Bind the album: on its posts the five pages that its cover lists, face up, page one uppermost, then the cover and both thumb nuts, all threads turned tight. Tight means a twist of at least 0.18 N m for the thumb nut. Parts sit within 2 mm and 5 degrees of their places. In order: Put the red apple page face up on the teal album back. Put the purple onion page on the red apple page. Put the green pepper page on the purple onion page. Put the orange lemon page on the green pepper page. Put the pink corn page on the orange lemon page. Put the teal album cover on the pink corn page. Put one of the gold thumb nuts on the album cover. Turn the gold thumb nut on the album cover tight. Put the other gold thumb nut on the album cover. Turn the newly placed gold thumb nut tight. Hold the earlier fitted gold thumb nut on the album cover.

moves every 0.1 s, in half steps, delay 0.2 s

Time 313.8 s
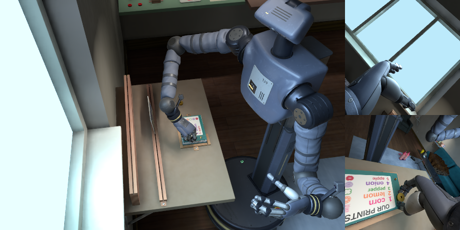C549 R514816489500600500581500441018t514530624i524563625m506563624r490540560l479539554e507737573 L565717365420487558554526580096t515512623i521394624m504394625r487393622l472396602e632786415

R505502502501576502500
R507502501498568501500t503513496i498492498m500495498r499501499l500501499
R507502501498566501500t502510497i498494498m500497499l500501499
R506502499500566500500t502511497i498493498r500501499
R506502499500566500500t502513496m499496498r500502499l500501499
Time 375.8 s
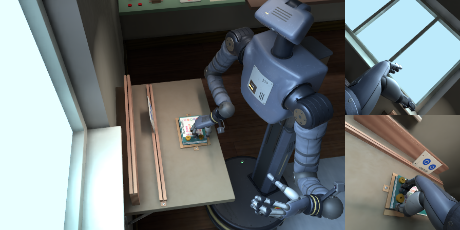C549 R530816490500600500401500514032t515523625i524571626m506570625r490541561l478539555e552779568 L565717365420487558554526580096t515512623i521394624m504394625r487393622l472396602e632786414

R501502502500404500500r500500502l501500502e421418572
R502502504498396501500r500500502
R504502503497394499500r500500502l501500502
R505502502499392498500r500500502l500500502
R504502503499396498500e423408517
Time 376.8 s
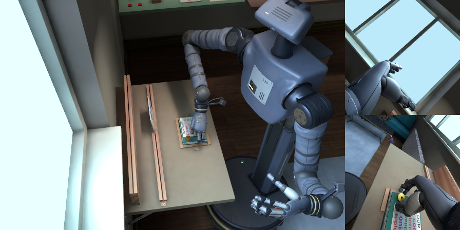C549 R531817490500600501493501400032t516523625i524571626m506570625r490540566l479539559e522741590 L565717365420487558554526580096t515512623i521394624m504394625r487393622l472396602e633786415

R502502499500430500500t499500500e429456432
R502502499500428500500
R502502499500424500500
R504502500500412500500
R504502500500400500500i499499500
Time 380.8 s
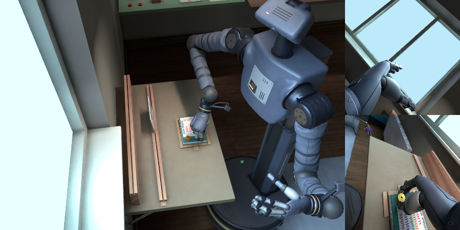C549 R531816490500600500446500416017t514531624i524562625m506564626r490543556l478542551e531751591 L566717365420487558554526580096t515512623i521394624m504394625r487393622l472396602e632786415

R500502500500540500500m500486494
R500502500500534500500
R501502502501528502500
R501502502501516502500t509527489
hold
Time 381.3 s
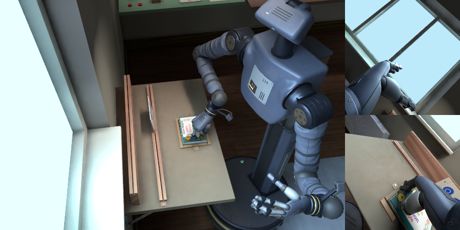C549 R531816490500600500415500448016t512531624i525561625m505563625r490543556l478542551e539763585 L566717365420487558554526580096t515512623i521394624m504394625r487393622l472396602e632786415

Rt511527489i496488495
hold
Rt508520494i497491497m500490496
Rt501506499i500497500m500497499
Rt499499500i501500500m500501500
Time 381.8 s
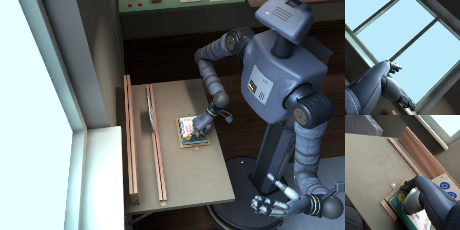C549 R531816490500600500411500454016t512531624i524562625m505563625r490543556l478542551e540765583 L565717365420487558554526580096t515512623i521394624m504394625r487393622l472396602e632786415

Rt499498500i501502500m500502500
R501502502t500498500i500504500m500504500
Rt500497499i500505500m500505500
Rt502492499i499509500m501508500r500498503l500500503
Rt503493500r500498506l500499504
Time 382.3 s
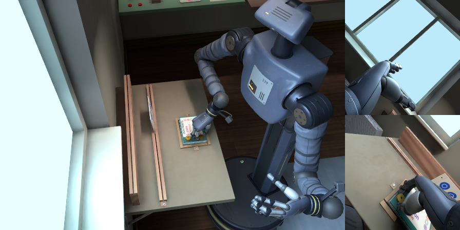C549 R530816490500600500411500454022t512527625i525564625m505565626r490543556l478542551e540765583 L565717365420487558554526580096t515512623i521394624m504394625r487393622l472396602e632786415

Ri499505500r500499504l501498506
Rt502499501r500500502l501499503
Rr500500502
R503502501l500500502
Rr500500502
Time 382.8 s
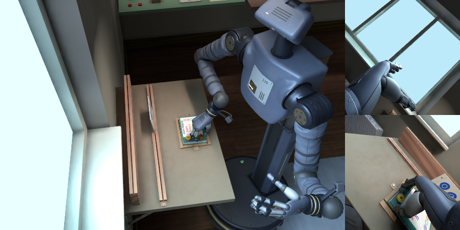C549 R530816490500600500411500454038t515520625i524573625m506573626r490541562l478540556e540765583 L565717365420487558554526580096t515512623i521394624m504394625r487393622l472396602e632786415

Rr500500502
Rr500500502
Rr500500502l501499501
Rr500500502
R503502501500498500500t500502500m501499500
R504502503500484500500t500509499i499496500m500496499r500499500
R502502504500468500500t500502500i499500500m500499500r500500501
R502504504500452500500t501510498i499495499m500495499r500500499l500500499
R501504502500444500500t500504500i500495500m500495500r500500501l500500501e450446518
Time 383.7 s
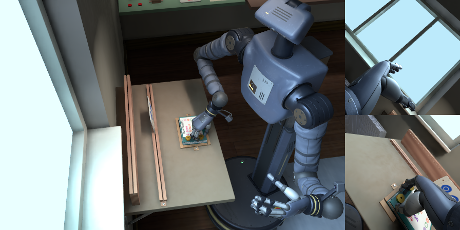C549 R531816490500600500416500446031t515525624i524571625m506571625r490540566l479539559e539763584 L565717365420487558554526580096t515512623i521394624m504394625r487393622l472396602e632786415

R503502501500440500500i500489500m500489500
R501500502498440501500t499501500i500501500m500501500l500500501
R501502502498444501500t500511497i500499499m500498498r500500498l501500498
R501502502500456500500t501522492i499496497m500495496r500500497
R501502502500492500500t503527489i499490496m500490495r500500497l501500497
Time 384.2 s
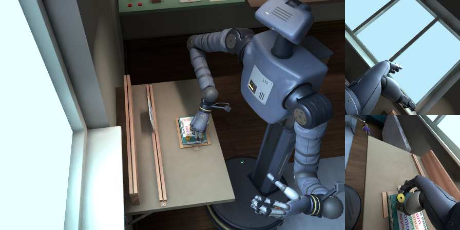C549 R530816490499600500455500411023t516527625i523565625m506565625r490540566l478539560e530750591 L565717365420487558554526580096t515512623i521394624m504394625r487393622l472396602e633786415

R502502499500526500500t502525490r500500497l501500497
R503500496498540501500t501525491i498487497m499490497r500500497
R501500497498542501500t502525490i498488497m499490497r500500497l501500498e507534480
R501500497500544500500t504526490r500500497l500500498
R500502500500544500500t507526490l500500498
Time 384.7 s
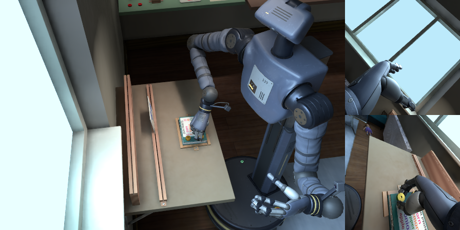C549 R531817491500600500448500414017t513531623i524564624m506564624r490540562l479539556e531750591 L566717365420487558554526580096t515512623i521394624m504394625r487393622l472396602e632786415

R500502500501544502500m500489496r500501497l500500498
R500502500501544502500
R500502500500546500500t511526490m500489495r500501498l500501498
R500502500500542500500
R500502500501526502500e498522471
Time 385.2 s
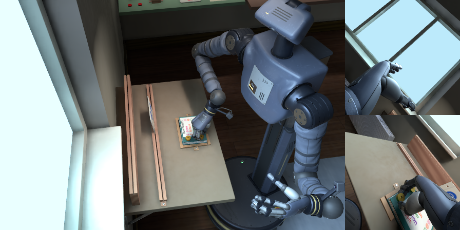C549 R531817490500600500420500441017t510532623i524563624m506564624r490540558l479539553e537760587 L566717365420487558554526580096t515512623i521394624m504394625r487393622l472396602e633786414

Rt513527489i498491497m499488495r500501499l500501499
hold
Rt514527489r499501499l500501499
Rt511519494i498493498m499491497
Rt503506499i499498499m500497499r500500501
Rt500499500i500501500m500501500r501499501l500499501
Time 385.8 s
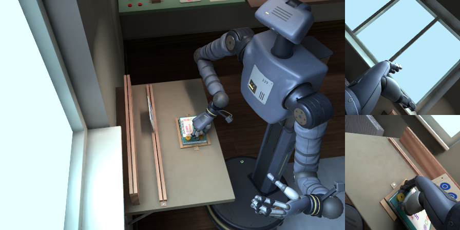C549 R531817490500600500412500453017t510531623i524563624m506564624r490542556l478541551e539764583 L565717365420487558554526580096t515512623i521394624m504394625r487393622l472396602e632786415

Rt500498500i500502500m501502500
Rt500498499i500503500m500504500
Rt501496500i500505500m500505500
R503502501t504492501i500507501m500505501r499500503l501499503
Rt505492501i500505501m500504501r499499503
Rt504496501m500503501r499501505l501499506
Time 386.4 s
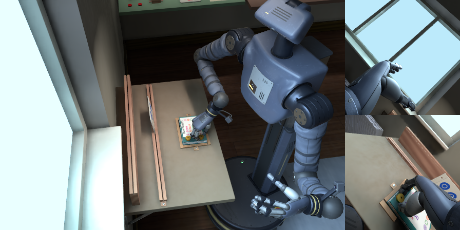C549 R530816490500600500411500454027t509526623i524568624m507569624r491541557l478540552e539765583 L565717365420487558554526580096t515512623i521394624m504394625r487393622l472396602e632786415

Ri500501500r500500505
Rt501501500
Ri500501500r500499503l500500502
Rt501500500r500500502
Rl500500501
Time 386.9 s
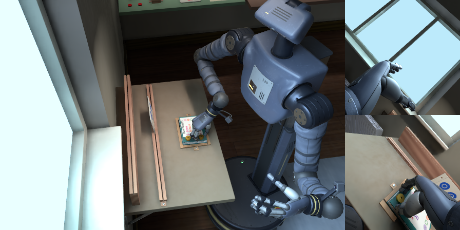C549 R530816490500600500411500454036t514521624i524572625m507573625r490540565l479539559e539765583 L565717365420487558554526580096t515512623i521394624m504394625r487393622l472396602e632786415

Rr500500501
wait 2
R503496501500496500500
R503486501500492500500
R499476503500484500500
R494470501500476500500
R474480498500472500500
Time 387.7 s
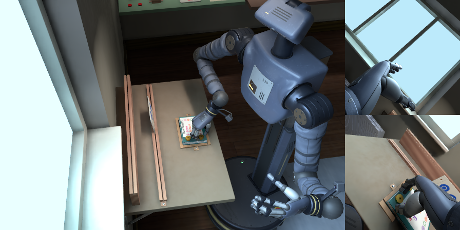C549 R530814490500600500413500450037t515521624i524573625m507573625r490540566l478539559e538764584 L565717365420487558554526580096t515512623i521394624m504394625r487393622l472396602e632786415

R454494495500468500500
R445502496500466500500
R445502496500466500500
R458508498498472501500
R474516498498478501500
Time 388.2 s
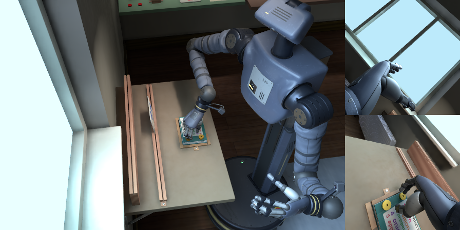C549 R519810489500600501432500427037t515521624i524573625m507573625r490540566l478539559e530753588 L565717365420487558554526580096t515512623i521394624m504394625r487393622l472396602e632786415

R491522500500482500500
R501524502500484500500
R504522503500488500500
R504518503500492500500
R504512503
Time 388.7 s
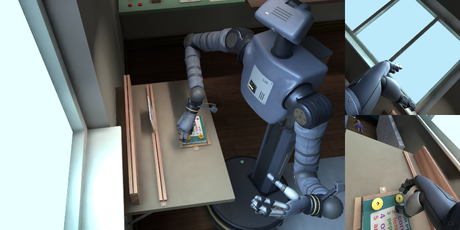C549 R514815488500600500447500415037t515521624i524573625m507573625r490540566l478539559e526747590 L565717365420487558554526580096t515512623i521394624m504394625r487393622l472396602e632786415

hold
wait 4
R505504502
hold
hold
hold
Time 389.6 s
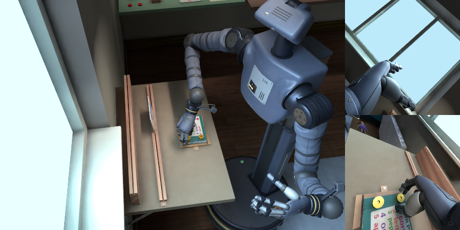C549 R514816489500600500449500414037t515521624i524573625m507573625r490540566l478539559e526747590 L565717365420487558554526580096t515512623i521394624m504394625r487393622l472396602e632786415

Rt500509500i500492500m500491500
Rt500512500i500489500m500488500
Rt500512500i500488500m500488500
Rt500504499i500498500m500498499
Rt502516495i499495498m499493496r500500498l501501498
Rt503529488i498489495m499488493r500500497
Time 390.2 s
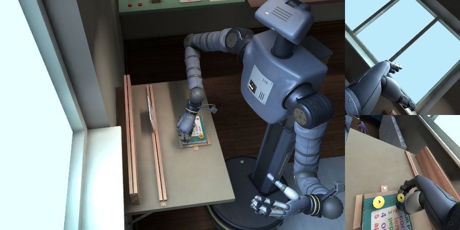C549 R514816488500600500449500414020t515528625i524564626m507564626r490540566l478539559e526747590 L565717365420487558554526580096t515512623i521394624m504394625r487393622l472396602e632786415

Rt503530487i498487495m499486493l501500497
Rt502521492i498490497m500490496r500500497l501500498
Rr500500497l500500498
Rr500500497l500500498
R503500501r500500497l500500498
hold
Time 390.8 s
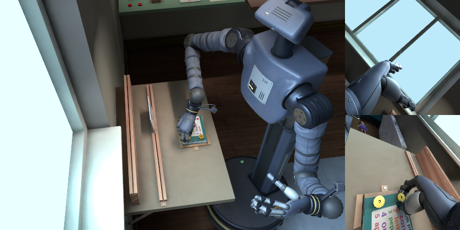C549 R514817489500600500449500414018t515531624i524564625m506563625r490540562l479540556e526747590 L565717365420487558554526580096t515512623i521394624m504394625r487393622l472396602e632786415

R503500501500508500500r500501497l500501498
R504500503500522500500
R504500503500538500500e504530478
R503502501501554502500t504524491i498488496m499489495r500501498l500501498
R503502501501562502500t506527489i498487495m499487494
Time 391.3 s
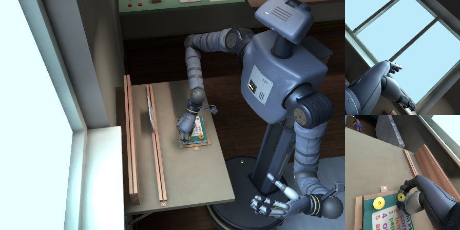C549 R514817489500600500443500418018t514531624i524564625m506563625r490541558l479540553e528749589 L565717365420487558554526580096t515512623i521394624m504394625r487393622l472396602e633786415

R504500500500566500500t508530486i497486494m499486493l500501499
R504500500500566500500t510530487r499502499e514560442
R503500501501562502500t512530487i497487495
R503500501503556501500t513530487
R503500501502552499500
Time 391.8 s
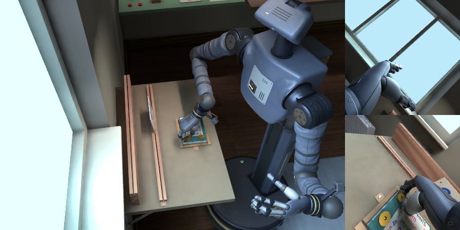C549 R514817489500600499408500462016t508532623i523562624m506563625r490542556l478542551e534763581 L565717365420487558554526580096t515512623i521394624m504394625r487393622l472396602e633786415

R503500501500546500500t515530487m499485493
R503500501501542502500
R504500500503530501500t517530487
R504500498502514499500i497485495m500488495
R504500498500504500500e484500484
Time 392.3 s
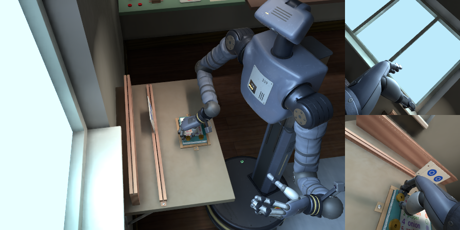C549 R514817489500600500400500508014t507533623i524563624m505561624r490543556l478542551e541774570 L565717365420487558554526580096t515512623i521394624m504394625r487393622l472396602e632786415

Rt518530487
hold
Rt519529486i497484493
Rt511515495i498491497m500494497
Rt499500500i499500500m500499500
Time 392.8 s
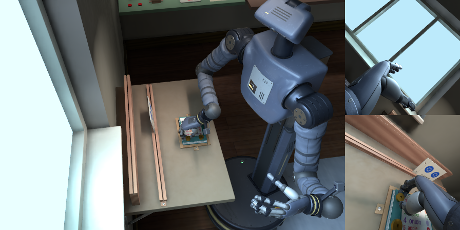C549 R514817489500600500401499514014t508533623i524564625m506561624r490543556l478542551e541775568 L565717365420487558554526580096t515512623i521394624m504394625r487393622l472396602e632786415

Rt499498500i499502500m500502500
Rt500498500i500503500m500503500
Rt501497500i500503500m500504500
Rt503491500i500508500m500508500r500499502l500499501
Rt507489501m500509501r501497503l500500503
